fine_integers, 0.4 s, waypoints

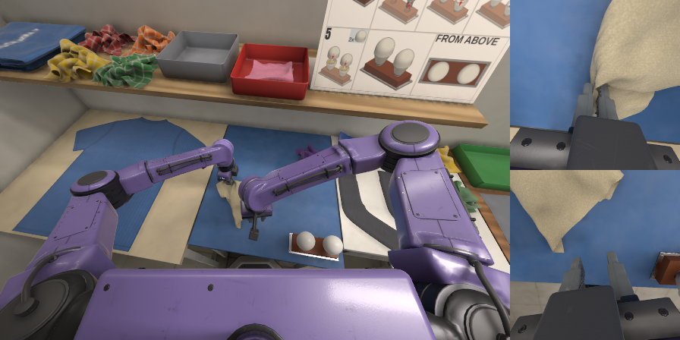R 306 -5 89, 0 -1 -100, 10 -99 0, 33. L 491 115 24, 0 0 -100, -98 19 0, 9. Base. Head 0 57. Camera 120 0 696, 54 0 -84, 0 -100 0
30551,-476,8853,31321,1647,-49,3326,49068,11492,2403,19994,-24198,-10,929,0,0,0,5,10013

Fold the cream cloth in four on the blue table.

29893,2351,6875,31385,-1560,55,3326,49079,11507,2433,19996,-24198,-8,647,-1,1,-2,24,10022
